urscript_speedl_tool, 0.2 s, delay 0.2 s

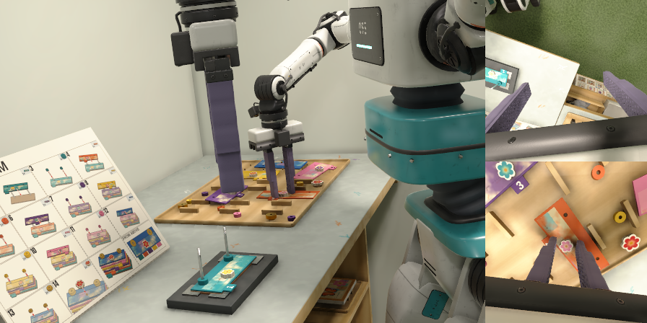R 49 441 1483, 2 100 2, 92 -2 39, 34. L -37 172 704, 0 100 0, 8 0 -100, 128. Base. Camera 462, -3 23 97, 99 11 0

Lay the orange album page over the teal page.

speedl(in_tool([0.000, 0.000, 0.000, 0.00, 0.00, 0.00]), a=5) # right
rq_move(223) # right
speedl(in_tool([0.000, 0.000, 0.000, 0.00, 0.00, 0.00]), a=5) # left
rq_move(0) # left
set_base([0.000, 0.000, 0.00])
